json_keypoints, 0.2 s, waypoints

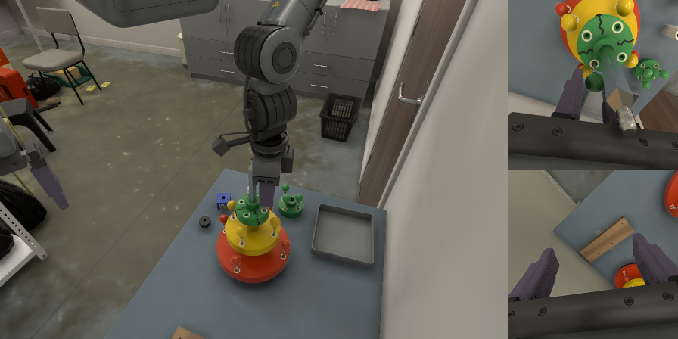R 376 -380 1149, 0 0 -100, 0 100 0, 94. L 438 -8 996, 0 0 -100, -71 71 0, 27. Base. Camera 744 -276 1429, -59 45 -67, 61 79 -1
{"right": {"points": [376.0, -379.9, 1269.0, 375.9, -436.9, 1149.0, 376.0, -322.9, 1149.0]}, "left": {"points": [437.6, -8.6, 1116.1, 421.1, 8.4, 996.1, 454.4, -25.0, 996.1]}, "base": [0.0, 0.0, 0.000]}

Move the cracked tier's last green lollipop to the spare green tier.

{"left": {"points": [437.5, -8.6, 1116.2, 424.6, 4.9, 996.2, 450.9, -21.5, 996.2]}, "base": [-0.3, 0.0, 0.000]}
